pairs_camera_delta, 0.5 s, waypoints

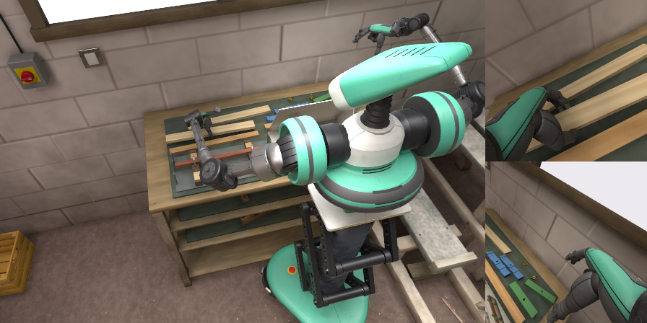R 509 -465 1413, -26 56 78, -58 -74 33, 96, tips 15 -12 123, 24 105 124, 6 106 125, -10 40 66, -21 39 60. L -147 -143 1573, 30 57 76, 23 73 -64, 38, tips 14 -21 124, 24 -74 125, 6 -74 125, -10 -41 57, -22 -41 52. Base. Camera 1141, -4 -65 -76

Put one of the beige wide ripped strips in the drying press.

R: position x=+0 y=+0 z=+0 thumb thumb_x=+0 thumb_y=+0 thumb_z=+0 index index_x=-1 index_y=+0 index_z=+0 ring ring_x=+0 ring_y=+0 ring_z=+0 little little_x=+0 little_y=+0 little_z=+0 | L: position x=+14 y=+8 z=-98 rotation rx=+0.1 ry=-0.4 rz=+0.9 grip=-15 thumb thumb_x=+3 thumb_y=-23 thumb_z=-6 index index_x=-1 index_y=+14 index_z=-3 middle middle_x=+0 middle_y=+9 middle_z=-2 ring ring_x=-1 ring_y=-2 ring_z=-2 little little_x=+0 little_y=+0 little_z=+0 | base forward=+0 left=+0 turn_left=+0.0
